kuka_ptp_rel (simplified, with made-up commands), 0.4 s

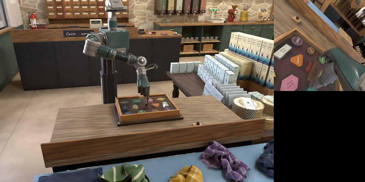R joints 95 21 -110 91 56 -72 95, 622 -15 105, -2 -1 -100, 96 -27 -2, 62, tips 15 -6 124, 15 100 126, 6 44 74, -10 40 66, -21 39 60. Torso joints 742. Base. Camera 1720 -650 699, -81 42 -40, 46 89 1

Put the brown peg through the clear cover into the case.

PTP_REL {A1 -0.08, A2 -0.45, A3 0.00, A4 -0.48, A5 0.11, A6 -0.06, A7 -0.10}
GRIP(62.7)
SET_base({forward 7.2, left 16.9, turn_left -0.03})
